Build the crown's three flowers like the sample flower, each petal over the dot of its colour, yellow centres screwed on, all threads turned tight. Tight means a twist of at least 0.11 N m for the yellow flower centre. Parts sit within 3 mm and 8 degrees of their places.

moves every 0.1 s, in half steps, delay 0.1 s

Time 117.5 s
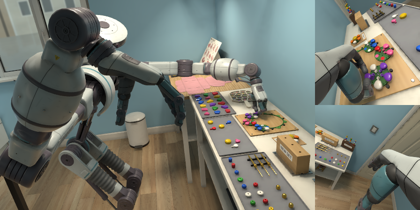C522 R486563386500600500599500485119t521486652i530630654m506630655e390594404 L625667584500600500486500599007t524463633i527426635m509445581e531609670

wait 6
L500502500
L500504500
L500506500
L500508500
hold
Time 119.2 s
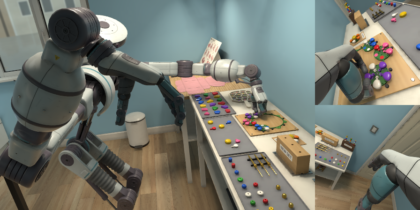C522 R486563386500600500599500485119t521486652i530630654m506630655e390594404 L625668584500600500486500599007t524463634i527426635m509445581e531610670

L500504500t500499500i500501500m500500501
Lt500501500i500499500m500500499
Lm500500499
Lt500502500i500498500
Lt500504500i499494500m500501505
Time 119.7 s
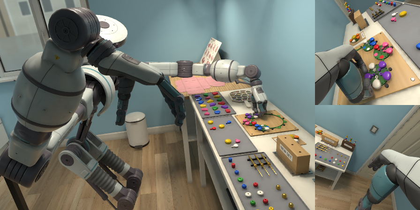C522 R486563386500600500599500485119t521486652i530630654m506630655e390594404 L625669584500600500485500599007t524463634i527425635m509445581e531611670

Lt500502500m500500507
Lm500501509
Lt500499500m500500507
hold
Lm500499502
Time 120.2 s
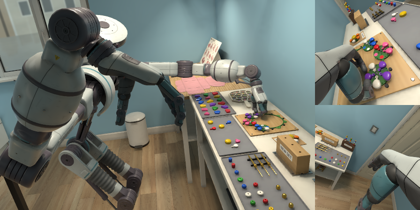C522 R486563386500600500599500485119t521486652i530630654m506630655e390594404 L625669584500600500486500599012t524465633i526419635m509446590e531611670

Lm500500501
L500490500
L498478498500502500500t500501500i500499500
L487468483500508500500
L473466464500518500500
L456474442500530500500e511490476
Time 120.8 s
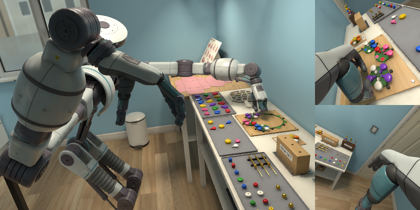C522 R486563386500600500599500485119t521486652i530630654m506630655e390594404 L624665583500600500488500599013t524465633i526418635m509446592e531609670

L445486426500538500500e513494464
L436496412500544500500e516502450
L433500409500546502500e515506444
L431500409502548502500e517506434
L430500411502548502500e516504432
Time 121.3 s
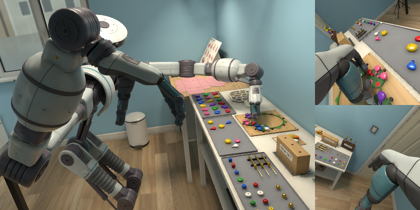C522 R486563386500600500599500485119t521486652i530630654m506630655e390594404 L610661564501600500522500598013t524466633i526418635m509446592e534609660

L431500409500546502500e515504427
L431500409500546502500e513502423
L431498409500548502500e511502416
L433502409500546500500e509502414
L437512416500542500500e507502416
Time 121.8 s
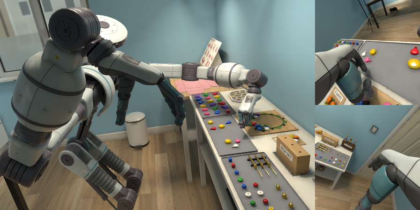C522 R486563386500600500599500485119t521486652i530630654m506630655e390594404 L591661540500600500561500579013t524466633i526418635m509446592e538609641

L444522425502538502500
L456524444500530502500
L469524461500520500500
L485514483500510500500
L495504493
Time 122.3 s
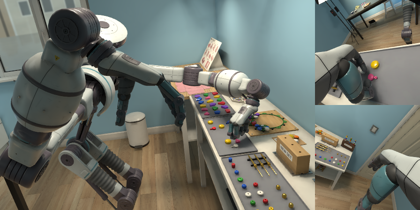C522 R486563386500600500599500485119t521486652i530630654m506630655e390594404 L578666522500600500582500557013t524466633i526418635m509446592e538612623

hold
hold
hold
L499506504500498500500
L497512505500496500500
L497520505500496500500
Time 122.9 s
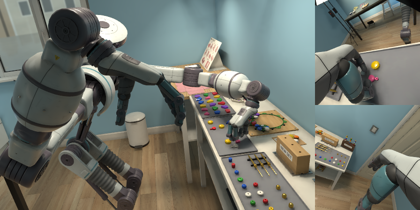C522 R486563386500600500599500485119t521486652i530630654m506630655e390594404 L577667522500600500583500556013t524466633i526418635m509446592e538612622

L500522502t500498500i500502500
L500518500t500495500i500505500
L498512498
Li500505500
L500502500i500505500
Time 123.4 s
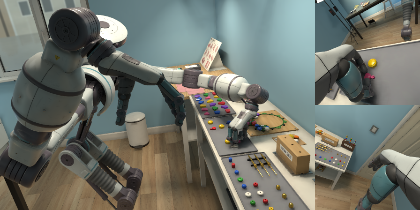C522 R486563386500600500599500485119t521486652i530630654m506630655e390594404 L577672522500600500582500557007t524462633i526422635m509446592e538615623

Lt500499500i500505500
Lt500501499i500501499
Lt501499498i501501498m500500498
Lm500500496
Lt501496499i501504499
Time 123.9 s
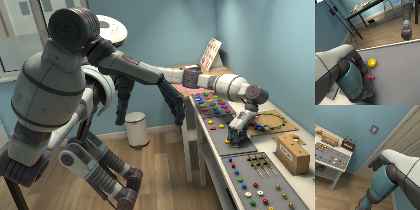C522 R486563386500600500599500485119t521486652i530630654m506630655e390594404 L577672522500600500582500557006t524462633i527425635m509446592e537615623

Lt500496499m500500496
Lt500495499i500505499m500500496
Lt500494498m500500496
L500500500i501506498m500500496
L500492500t501493497m500500497
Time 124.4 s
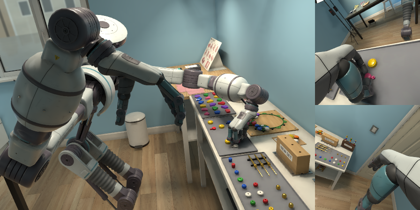C522 R485563386500600500599500485119t521486652i530630654m506630655e390594404 L577672522500600500582500557005t524462633i527426635m509446585e537615623

L502482502500498500500t501494498i501505498m500500497
L514468513500486500500t500496499i500504499m500499497e503484527
L525462529500470500500i500504498m500499498e506480552
L543460549500450500500m500499500e502482580
L555466564500436500500e496488599
